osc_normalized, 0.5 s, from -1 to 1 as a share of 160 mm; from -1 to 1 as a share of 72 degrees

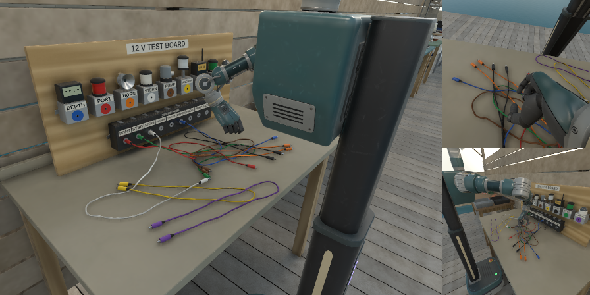R 419 -288 103, 8 -49 -87, -96 20 -20, 14, tips 18 26 107, 17 67 108, 6 43 75, -10 40 66, -21 39 60. Base. Camera -170 574 557, 53 -71 -46, -78 -62 5

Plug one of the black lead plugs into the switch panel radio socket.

[-0.305, -0.142, -0.160, 0.050, 0.070, -0.398, 0.70, 0.000, 0.000, 0.000, 0.000, 0.000, 0.000, 0.000, 0.000, 0.000, 0.000, 0.000, 0.000, 0.000, 0.000, 0.000, 0.000, 0.000, 0.000]
